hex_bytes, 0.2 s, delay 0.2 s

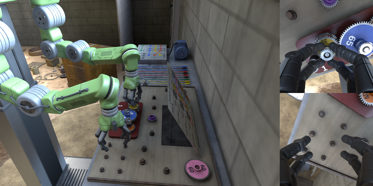R -121 567 548, 0 100 0, 92 0 40, 59, tips 18 -38 146, 18 38 147, -18 38 147, -18 -38 147. L -55 560 827, 0 100 0, -52 0 -85, 7, tips 19 12 146, 18 -11 146, -18 -10 146, -18 10 145. Base. Camera 656, -2 53 85, 100 4 0

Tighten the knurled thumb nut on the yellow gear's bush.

8008008008008008008828008008008008008008008008008008008007FA80F80380280179CDE28067DD8078008008008008277FF8007CD801800800800
